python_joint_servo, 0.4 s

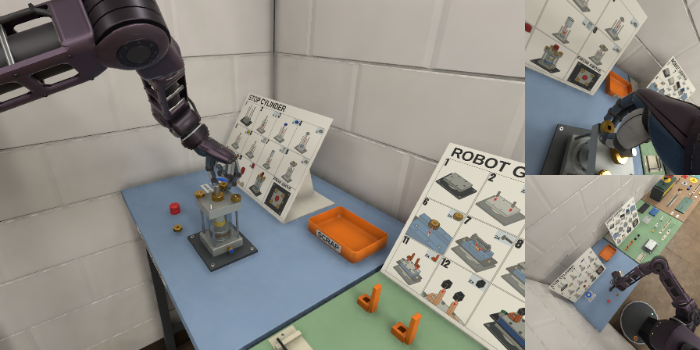R joints 113 19 -134 105 66 -67 116, 531 -97 997, -4 -8 -100, 91 -42 0, 14, tips 13 25 104, 20 52 105, 6 52 105, -8 34 51, -18 33 46. Torso joints 723. Base. Camera 279 -690 1328, 47 77 -44, 85 -52 -1
arm.servo_j([1.974, 0.327, -2.340, 1.836, 1.156, -1.173, 2.028])
arm.gripper.move(0.014)
arm.move_thumb(0.013, 0.025, 0.104)
arm.move_index(0.020, 0.052, 0.105)
arm.move_middle(0.006, 0.052, 0.105)
arm.move_ring(-0.008, 0.034, 0.051)
arm.move_little(-0.018, 0.033, 0.046)
torso.move(0.723)
base.move(0.000, 0.000, 0.000)

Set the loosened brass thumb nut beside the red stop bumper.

arm.servo_j([1.945, 0.461, -2.271, 1.908, 1.006, -1.096, 1.796])
arm.gripper.move(0.000)
arm.move_thumb(0.014, 0.039, 0.100)
arm.move_index(0.019, 0.047, 0.104)
arm.move_middle(0.005, 0.044, 0.102)
arm.move_ring(-0.008, 0.034, 0.050)
arm.move_little(-0.018, 0.034, 0.044)
